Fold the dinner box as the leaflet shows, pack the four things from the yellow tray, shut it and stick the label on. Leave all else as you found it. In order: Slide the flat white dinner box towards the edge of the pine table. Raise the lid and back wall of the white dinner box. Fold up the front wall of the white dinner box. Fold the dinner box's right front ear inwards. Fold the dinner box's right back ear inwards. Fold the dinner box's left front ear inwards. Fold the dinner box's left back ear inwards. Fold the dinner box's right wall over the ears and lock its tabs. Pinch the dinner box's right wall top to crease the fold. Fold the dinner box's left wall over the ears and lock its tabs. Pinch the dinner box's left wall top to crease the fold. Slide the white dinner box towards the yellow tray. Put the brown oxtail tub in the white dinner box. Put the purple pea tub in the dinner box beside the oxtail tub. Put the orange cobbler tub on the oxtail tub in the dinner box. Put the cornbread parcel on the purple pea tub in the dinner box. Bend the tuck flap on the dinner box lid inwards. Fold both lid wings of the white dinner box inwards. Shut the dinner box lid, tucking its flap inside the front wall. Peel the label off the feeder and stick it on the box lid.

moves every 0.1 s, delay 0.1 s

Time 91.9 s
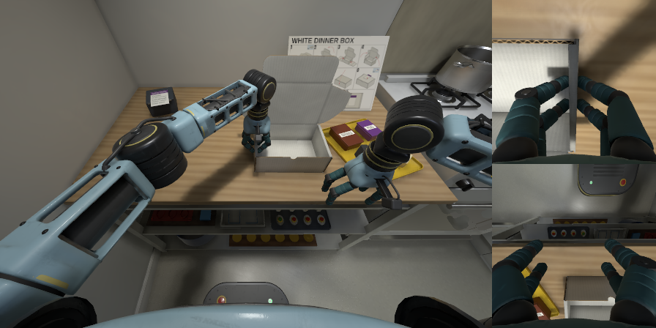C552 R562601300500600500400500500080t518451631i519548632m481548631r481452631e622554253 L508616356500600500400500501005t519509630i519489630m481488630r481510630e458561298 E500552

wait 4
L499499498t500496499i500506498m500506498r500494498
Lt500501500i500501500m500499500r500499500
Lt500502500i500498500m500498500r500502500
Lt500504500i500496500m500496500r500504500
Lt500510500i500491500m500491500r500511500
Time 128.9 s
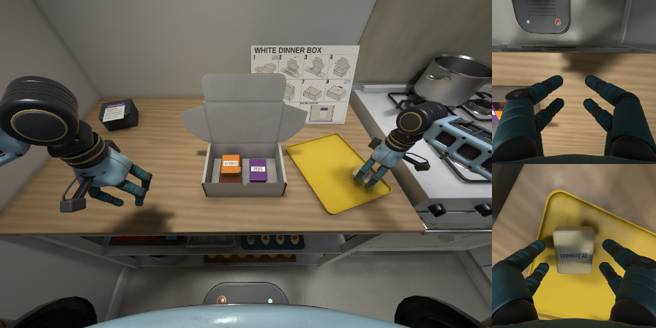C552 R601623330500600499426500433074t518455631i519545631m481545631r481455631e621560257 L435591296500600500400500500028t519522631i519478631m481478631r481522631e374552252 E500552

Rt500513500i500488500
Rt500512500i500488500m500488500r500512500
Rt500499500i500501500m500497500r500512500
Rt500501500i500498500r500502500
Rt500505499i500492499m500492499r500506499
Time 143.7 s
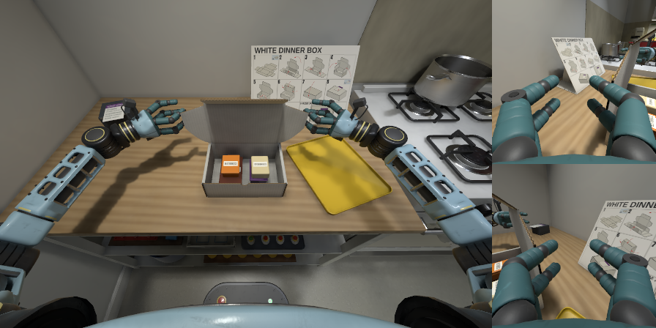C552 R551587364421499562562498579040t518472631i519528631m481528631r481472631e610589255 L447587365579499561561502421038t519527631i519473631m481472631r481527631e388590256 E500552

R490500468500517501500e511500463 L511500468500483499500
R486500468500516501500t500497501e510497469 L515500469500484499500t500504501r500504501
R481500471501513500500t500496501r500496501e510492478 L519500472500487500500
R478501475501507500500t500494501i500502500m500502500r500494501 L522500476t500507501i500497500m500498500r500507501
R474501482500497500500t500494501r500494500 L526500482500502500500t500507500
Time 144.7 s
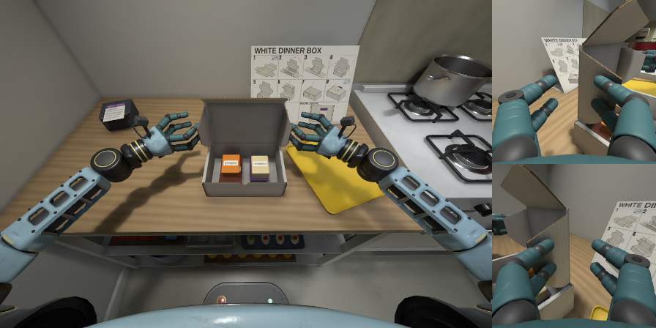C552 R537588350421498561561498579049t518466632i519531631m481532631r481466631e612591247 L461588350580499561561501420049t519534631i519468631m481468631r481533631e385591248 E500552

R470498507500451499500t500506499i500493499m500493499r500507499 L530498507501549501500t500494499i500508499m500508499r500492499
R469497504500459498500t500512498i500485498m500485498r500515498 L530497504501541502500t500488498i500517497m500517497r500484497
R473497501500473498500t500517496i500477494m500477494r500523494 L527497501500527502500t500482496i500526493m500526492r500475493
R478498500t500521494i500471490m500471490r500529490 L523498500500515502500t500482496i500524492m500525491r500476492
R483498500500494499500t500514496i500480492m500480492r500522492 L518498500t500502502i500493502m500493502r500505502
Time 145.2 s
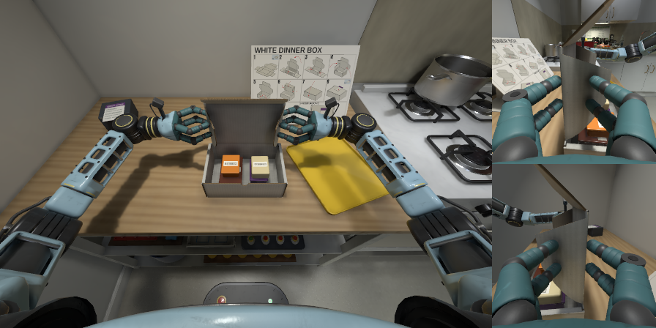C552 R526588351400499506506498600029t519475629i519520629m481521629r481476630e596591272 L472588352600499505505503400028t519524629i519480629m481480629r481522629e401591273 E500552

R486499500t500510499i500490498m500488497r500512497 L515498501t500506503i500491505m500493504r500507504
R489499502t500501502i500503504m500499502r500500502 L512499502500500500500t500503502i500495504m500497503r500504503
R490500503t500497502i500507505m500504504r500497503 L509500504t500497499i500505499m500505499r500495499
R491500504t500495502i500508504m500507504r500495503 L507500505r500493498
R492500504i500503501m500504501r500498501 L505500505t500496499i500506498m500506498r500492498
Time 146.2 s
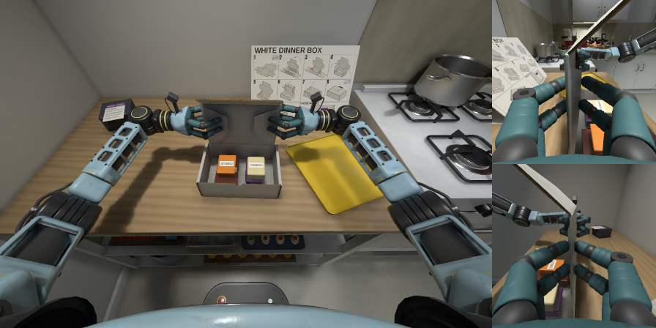C552 R518587354400500500500498600002t519488627i519506626m481506626r481488627e589590279 L479587355600500499499502400011t519516629i519489628m481489628r481513629e408590280 E500552

R499500499i500485493 L502499497t500495499i500510496m500509497r500489496
R499500498t500511496 Li500511496m500510496r500488496
Ri500485492r500520490 Lt500496499i500512495m500512495r500487495
Lt500495498i500513494m500513494r500486494
Lt500494497i500514493m500514493r500485493
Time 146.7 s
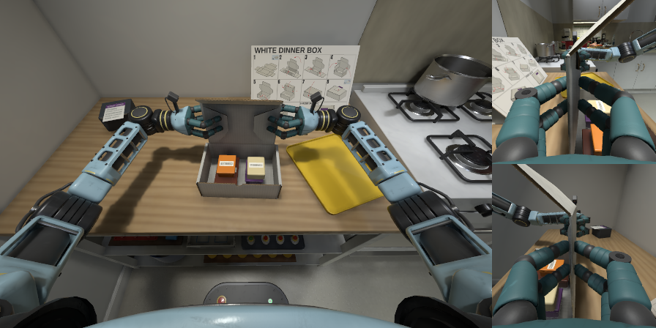C552 R518587354400500500500498600001t519489628i519506627m481506626r481489628e589590279 L479587355600500500500502400005t519512628i519491628m481491628r481512629e408590280 E500552

Lt500493497i500515493m500515493r500484493
Li500516492m500516492r500483492
Lt500492497i500518491m500517491r500482491
Li500519490m500518490r500481490
Lt500491496m500519490r500479490
Lt500490496i500520489m500520489r500478489
Rt500508496i500488494m500489494r500515493 Lt500492497i500516492m500516492r500483492
R497500499t500503499i500496498m500496498r500505498 L504500498t500498499i500506498m500505498r500494498
R498500499501501500500t500499500i500501500m500501500r500499500 L503500498500499500500t500501500i500499500m500499500r500501500
R509500499501507500500t500497500i500503500m500503500r500497500 L492500497500493500500t500503500i500497500m500497500r500503500
R522500498500515500500t500495500i500505500m500505500r500495500e526505476 L479500497500486500500t500505500i500495500m500495500r500505500
R532500497500525500500t500491502i500514503m500513503r500491502e540508458 L468500496500475500500t500510502i500489501m500490501r500509501e461508458
R537499495500533500500t500489502i500517503m500513503r500490502e546507445 L463499495501467500500t500509502i500488501m500488502r500510501e455506445
R536499492500538500500t500494502i500512503m500511503r500490502e545504438 L464499492501462500500t500506502i500488501m500489502r500509501
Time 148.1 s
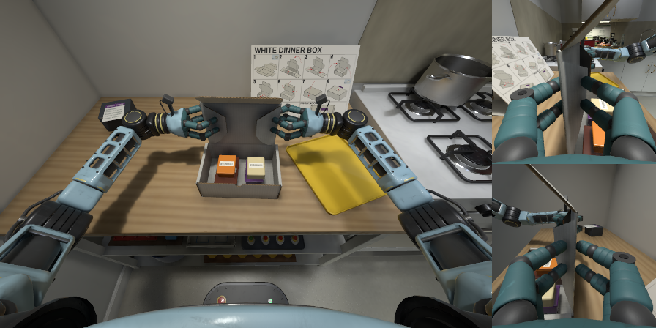C552 R523588354401500513513498599014t519482629i519512628m481512627r481482629e596591272 L475588355599500512512502401018t519518629i519483629m481484629r481518630e402591273 E500552

R534495491499537500500t500493501i500510502m500511502r500491501e541494443 L465499489500463502500t500507501i500490501m500490501r500512501
R530475498490516498500t500491501i500510501m500513502r500491501 L467501482498479512500t500518501i500482501m500482501r500520500
R527451507480492497500t500494500i500507500m500509501r500495500 L468505476495499523500t500507501i500495501m500494501r500506501
R523432518471473496500t500491500i500510500m500511500r500492500 L474512472491515533500t500514500i500487500m500486500r500512500
R516426524466464495500 L481520471488523538500t500513500i500487500m500486500r500511500
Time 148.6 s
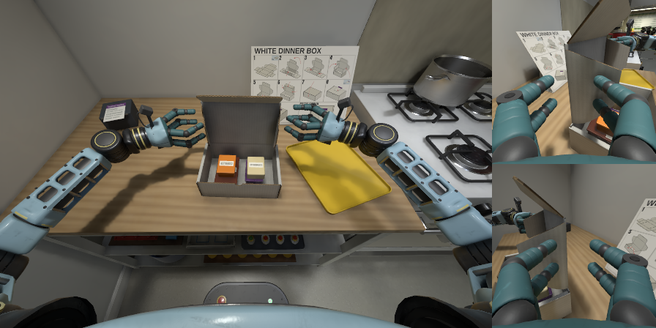C552 R536582355410505544544504590044t518469631i519530631m481529631r481469631e610587259 L461588352588510547546505412054t519535631i519465631m481466631r481537631e384587255 E500552

R497429521467464495500 L490526468486526540500
R475438514472467495500m500503500 L496529467486526541500
R456458503481477496500 L499528469487523537500
R445478496 L503527474490519532500
R442495494 L512528482492514523500
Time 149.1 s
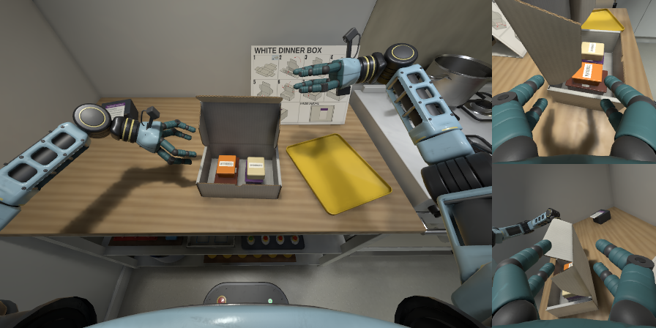C552 R534558361402518497504540591057t518463631i519536631m481537631r481463631e593567288 L457599339580558514513506401078t519547631i519453631m481453631r481547631e382575261 E500552

R445502495 L522529488495509515500
R461503497e487503506 L521523493
R477502498
L506506498
hold
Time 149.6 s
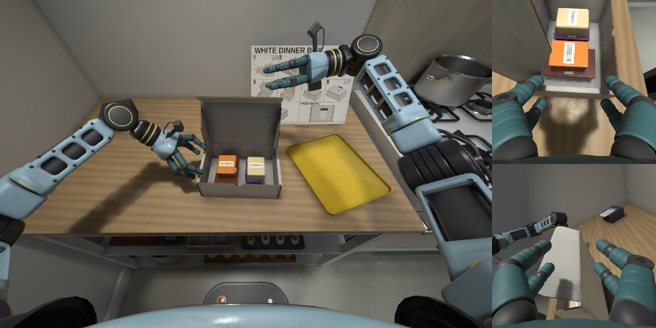C552 R515558360402519491500544590057t518463631i519536631m481537631r481463631e586567292 L463609334567574500500500400079t519548631i519452631m481452631r481548631e386576268 E500552

L501500499500501500500
hold
Li500499500
hold
hold
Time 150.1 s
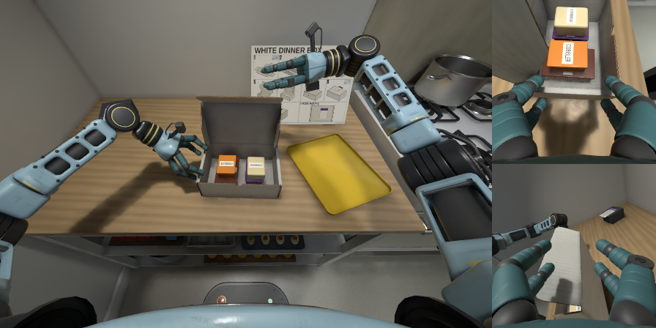C552 R514558360402519492501544590057t518463631i519536631m481537631r481463631e586567292 L463610334567574499499500400079t519548631i519452631m481452631r481548631e387577268 E500552

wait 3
Li500499499
hold
Li500498499
R501500498
Li500498500
hold
R498503496500501500500 L498502499500501500500
R493510491500503500500 L493507500500503500500
R491518480 L490510500i500499500
R492526464500503500500 L492511500500503500500i500501501
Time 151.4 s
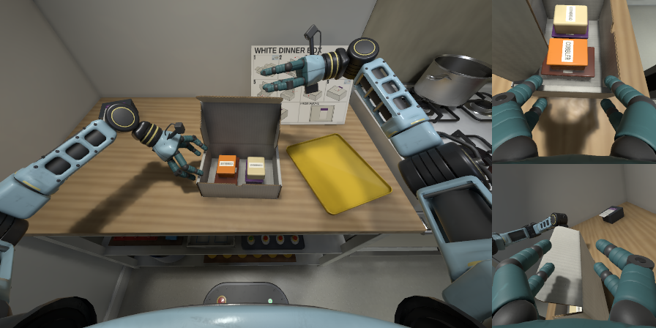C552 R513559359402519493502543590057t518463631i519536631m481537631r481463631e587568291 L462611334567574498498500400080t519548631i519451631m481452631r481548631e387577268 E500552

R496529454503501500500 L496508499
R498532450509500500500 Li500501500
R499534454515500500500 L500504499500500501500
R499536460519499499500e526520466
R499537466520499499500e521517469 Lt499501500i500502500
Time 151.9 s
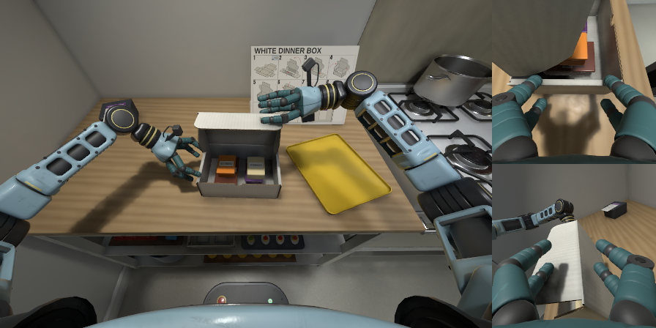C552 R511571343402519498505535594057t518463631i519536631m481537631r481462631e598579280 L460613334568574497496500400080t519547631i519451631m481452631r481548631e387578268 E500552

R499538469520499499500e517516471 Lt499501500
R499538474519499499500r500502500e513516473 Li500502501
R499536477518499499500r500504500e510514476
R499533481518499499500 Lt499501500i500503501
R500530483518500499500r500506500
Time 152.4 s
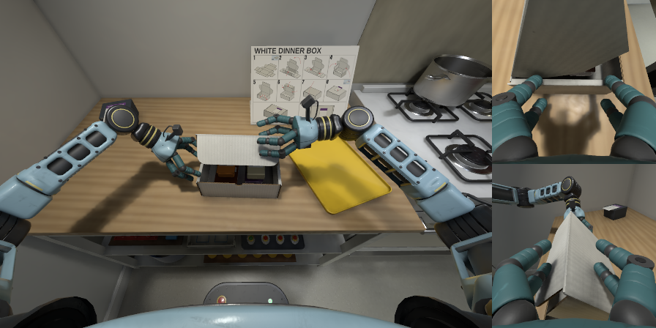C552 R511585333402521502504510599057t518463631i519536631m481537631r481459631e605585269 L460612335568574497496500400080t519548631i519451631m481452631r481548631e387578269 E500552

R500527486517500499500r500507500 Lt499502500
R500526487516500499500r500508500
R500523489514500499500r500509500 Lt498502500
R500520490513500500500r500510500
R500518491510500500500 Li500503500
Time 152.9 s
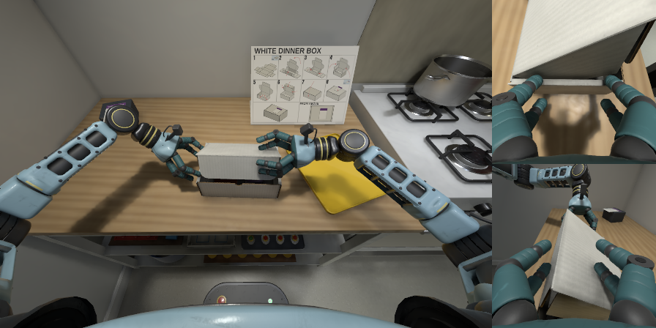C552 R511595327402521506504489599057t518463631i519536631m481538631r481459631e607589261 L460612335568574498496500400080t519548631i519451631m481452631r481548631e387578269 E500552

R500517491r500511500
R500514493503500499500
R500511496501500499500m500496500r500511499 Li500504501
Rm500493501r500509499 Lt499502499
Rm500490501
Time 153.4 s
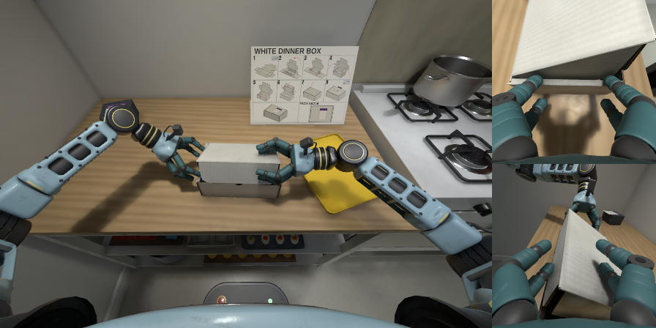C552 R510598324402520508504480598057t518463631i519536631m481545630r481464631e608591258 L460613335568574498496500400080t519548631i519451631m481452631r481548631e387578270 E500552

Rm500487501
Rm500485500
Rm500483500 Lt499502500
R500505502500500499500m500482500 Li500505500
R500500503505500499500m500481499r500507499
R500497505506500499500m500479499 Lt499502501
R500496509503500499500m500479499
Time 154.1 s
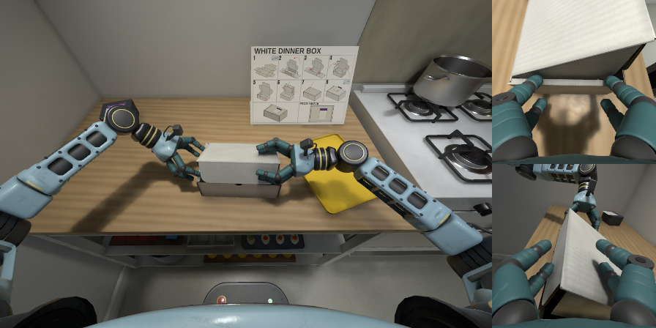C552 R511598324402520509505478597057t518463631i519536631m481544631r481463631e608591257 L460613335568574498497500400081t519548630i519451631m481452631r481548631e387578269 E500552

R500496509500500500500 Lt499501501
Rm500485498 Lt499500500i500504501
R500498503r500511499
Rm500490498
Lt499500500
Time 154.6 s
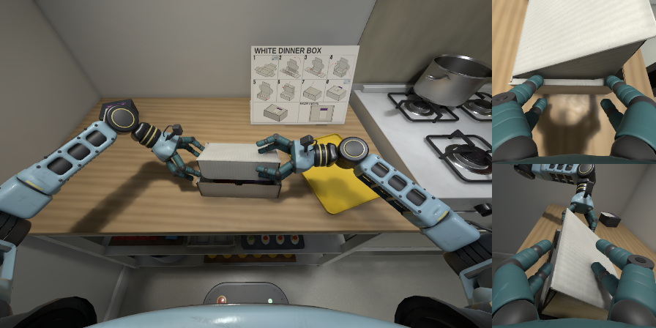C552 R511597326402520510504475597057t518463631i519536631m481533631r481461631e608591258 L460612335568574497496500400081t519549631i519452631m481452631r481548631e387578269 E500552

Rm500492498r500512499
Rm500493499r500512500 Lt499499500
R500503501498499500500
R500507501494498500500m500494499r500513499
R500511500493498500500m500494499
R500512498493499500500m500495499
R500510498m500496500
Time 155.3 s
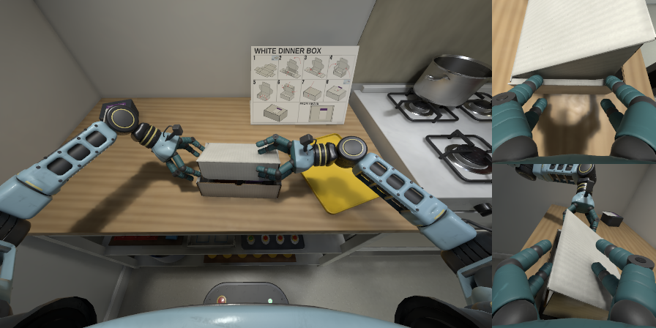C552 R511598326402520507503479598057t518463631i519536631m481533631r481462631e607592259 L460612335568574498496500400081t519548631i519451631m481452631r481548631e387578269 E500552

R500507499m500497500r500513499 Lt499499501
Rm500498500
Rm500498500
Rm500499500
Rm500499500r500512498
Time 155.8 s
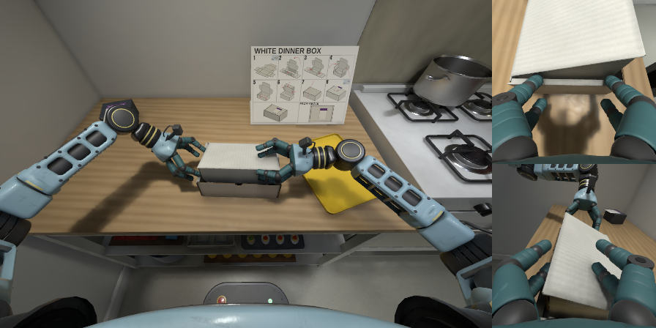C552 R510600325402520506503482598057t518463631i519536631m481534631r481463631e607592259 L460612335568574497496500400080t519548631i519452631m481452631r481548631e387578269 E500552

R500502502m500499500 Li500505500
Rm500499500 Lt499499500
R500503499m500499500
R500504493500501499500
R500506491497501500500t500497500i500503500m500502501r500507499 L498501498t499499500
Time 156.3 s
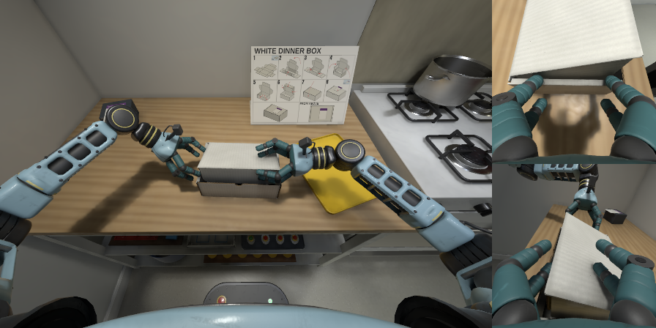C552 R510600325402520506503482598057t518463631i519536631m481536631r481464631e607592258 L460612335568574497496500400080t519548631i519452631m481452631r481548631e387578269 E500552

R500508492489501500500m500502501r500506499 L494495497i500505501
R500510496483500500500t500495500i500505500m500502500r500502499 L488488497
R499510499480500500500t500497500m500501500r500501500e499498506 L483480498
R499510500484500500500r500498500e498498507 L481476499i500498500
R500510499489500500500r500497500 L481477499t501501500i500496500
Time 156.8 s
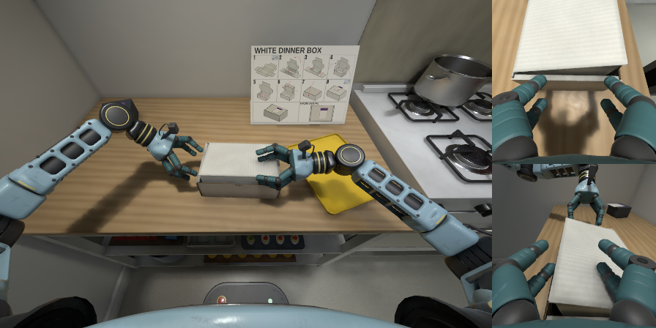C552 R511603322402521505503494600066t518459631i519540631m481542631r481466630e608592256 L457610334567574497496500400075t518548631i519456632m481452631r481548631e386576267 E500552

R500508499r500496500 L483479499i500496499
R500507499m500501500r500494500 L485482499500500500500
R500505499 L489486499
Li500499500
L497496499
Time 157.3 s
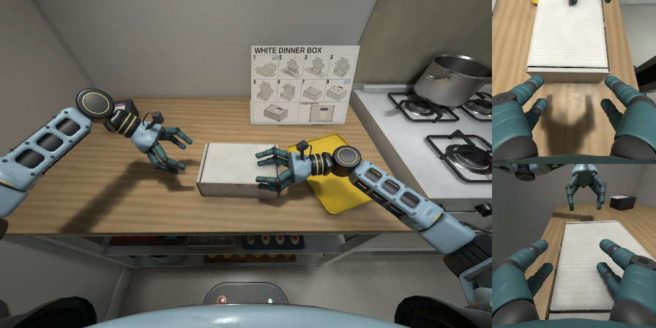C552 R511606322402521503504504600067t518458631i519541631m481542631r481460631e608592257 L451602334567574498496500400079t519548631i519453631m481452631r481548631e384573266 E500552

hold
hold
hold
Rm500501500 E503500
E519500
E544500
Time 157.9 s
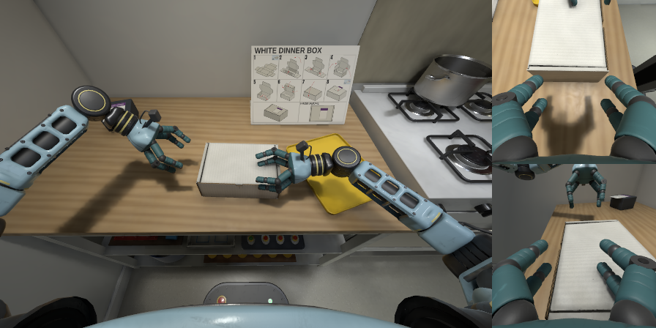C552 R511606322402521503504504600067t518458631i519541631m481542631r481459631e608592257 L450601334567574497496500400080t519548631i519452631m481452631r481548631e383572266 E500552

E567500
E572500
E555500
hold
hold
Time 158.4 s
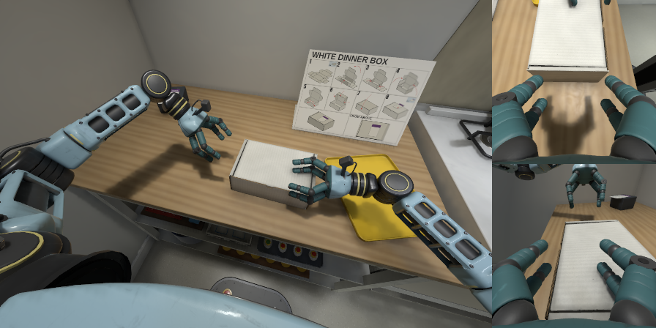C552 R536606315407521530531504595067t518458631i519541631m481542631r481459631e612592226 L482601344564574479468500405080t519548631i519452631m481452631r481548631e399572297 E516552

hold
hold
hold
hold
R508481509499500497500t500504500i500496500m500498499r500504500 L485493517512491505500t500497500i500504500m500503500r500496500
R516464519499500493500t500511500i500489500m500490500r500512500 L469487534523483510500t500490500i500511500m500510500r500489500
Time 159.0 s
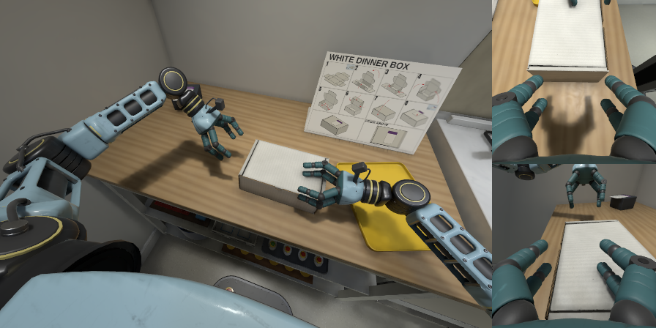C552 R540606313408521534536504593067t518458631i519541631m481542631r481459631e611592220 L487601344562574476464500407080t519548631i519452631m481452631r481548631e402572301 E519552

R527459531498500489500t500512500i500488500m500488500r500513500 L456482548533476514500t500489500i500512500m500512500r500488500
R533467538497500486500t500505500i500495500m500495500r500505500 L451481553537474516500t500489500i500512500m500511500r500488500
R535478540497500485500t500505500i500495500m500495500r500505500 L449482555539473517500t500489500i500512500m500512500r500488500
R532484537497500486500t500505500i500495500m500495500r500505500 L449485557540473517500t500497500i500505500m500505500r500495500
R523490526498500490500 L447493556541474517500t500487497i500519496m500519496r500481496
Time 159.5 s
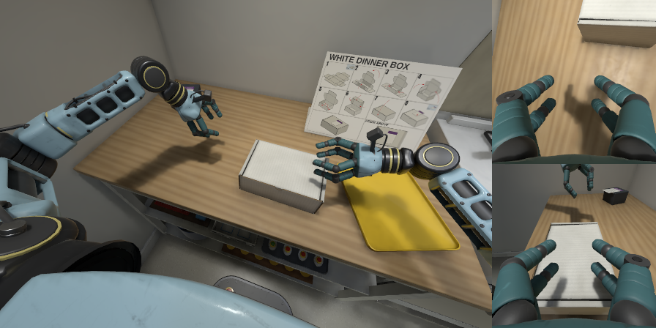C552 R551595326413536532535501594044t518470631i519531631m481532631r481470631e613585231 L471596364547584528490537407049t519532631i519468631m481467631r481532631e393565295 E519552

R513494514t500505500i500495500m500495500r500504500 L445502555542476517500t500494500i500505500m500505500r500495500
Rt500505500i500495500m500495500r500504500 L443515553544479517500t500495500i500504500m500505500r500496500
Rt500505500i500495500m500495500r500504500 L443525551544482518500t500499500i500502500m500503500r500498500
Rt500505500i500495500m500495500r500504500 L444533551542485516500t500492498i500513497m500513497r500487497e501517496
Rt500505500i500495500m500495500r500504500 L448537552538488514500t500498500i500501500m500501500r500499500e509527503
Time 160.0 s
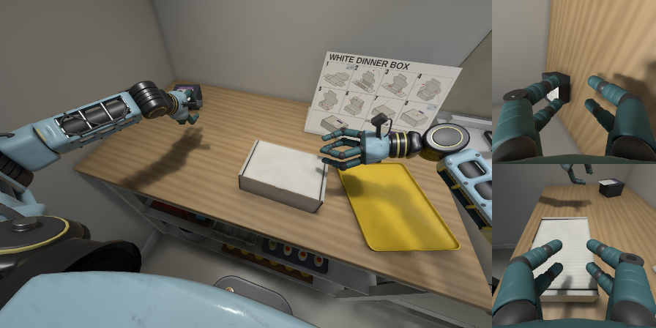C552 R556593331415542532535501594029t518478631i519524631m481525631r481476631e612581238 L448599388513559580502580440032t519525630i519477630m481477630r481523630e388562289 E519552

Rt500505500i500495500m500495500r500504500 L456535550530492509500t500496500i500506499m500506499r500494499
Rt500505500i500495500m500495500r500504500 L464532546522495505500t500502501i500495502m500495502r500506502
Rt500505500i500495500m500495500r500504500 L470528544516498501500
Rt500505500i500495500m500495500r500504500 L474525541511499499500m500495501
Rt500505500i500495500m500495500r500504500 L482519529507499498500
